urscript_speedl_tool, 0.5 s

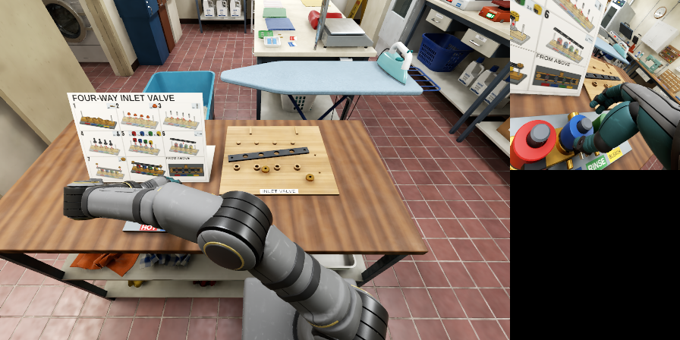R -252 513 347, -1 97 23, 73 -15 66, 50, tips 13 8 104, 21 71 105, 5 70 105. Base. Camera 1480, 0 76 65, 100 0 0

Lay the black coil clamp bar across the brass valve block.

speedl(in_tool([-0.016, 0.232, 0.027, 0.15, -0.03, -0.56]), a=5)
rq_move(92)
set_thumb([0.000, 0.000, 0.000])
set_index([0.000, 0.000, 0.000])
set_middle([0.002, 0.000, 0.000])
set_base([0.000, 0.000, 0.000])
